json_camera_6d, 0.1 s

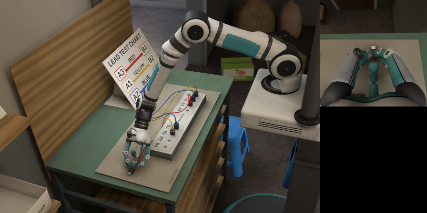R -114 238 1537, -22 97 -7, -26 1 97, 23, tips 0 -14 147, 13 -4 147, 14 19 147, 13 -17 93, -23 -7 147. Base. Camera 1122, -8 -81 -58
{"arm": {"position": [-0.114, 0.238, 1.537], "rotation": [-0.941, -0.230, -0.250, -0.259, 0.009, 0.966], "gripper": 0.023, "thumb": [0.000, -0.014, 0.147], "index": [0.013, -0.004, 0.147], "middle": [0.014, 0.019, 0.147], "ring": [0.013, -0.017, 0.093], "little": [-0.023, -0.007, 0.147]}, "base": [0.000, 0.000, 0.000]}

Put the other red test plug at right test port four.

{"arm": {"position": [-0.116, 0.251, 1.537], "rotation": [-0.940, -0.231, -0.250, -0.259, 0.009, 0.966], "gripper": 0.024, "thumb": [0.000, -0.014, 0.147], "index": [0.013, -0.004, 0.146], "middle": [0.015, 0.019, 0.147], "ring": [0.012, -0.017, 0.094], "little": [-0.023, -0.007, 0.147]}, "base": [0.000, 0.000, 0.000]}
